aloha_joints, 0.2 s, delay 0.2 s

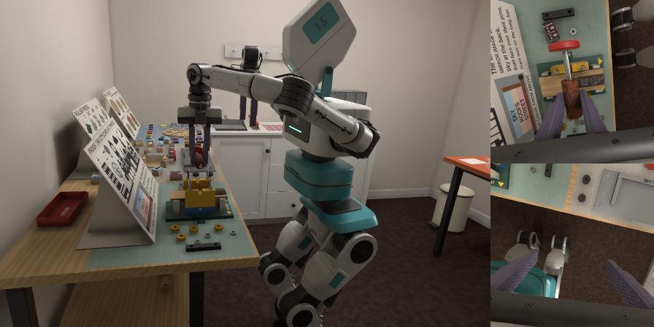R joints 138 57 -90 125 -44 106 -105, 261 -217 1082, 0 0 -100, 0 -100 0, 128. L joints 117 18 -102 73 116 -95 -41, 512 89 1015, 0 0 -100, -100 8 0, 29. Torso joints 282. Base. Camera 676 1054 1327, -30 -90 -31, -95 29 5
[2.047, 0.309, -1.781, 1.273, 2.016, -1.654, -0.717, 0.23, 2.406, 0.988, -1.570, 2.186, -0.770, 1.843, -1.825, 1.00, 0.282, 0.000, 0.000, 0.000]

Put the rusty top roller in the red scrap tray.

[2.050, 0.311, -1.776, 1.270, 2.019, -1.658, -0.719, 0.00, 2.406, 0.989, -1.569, 2.188, -0.770, 1.843, -1.825, 1.00, 0.282, 0.000, 0.000, 0.000]
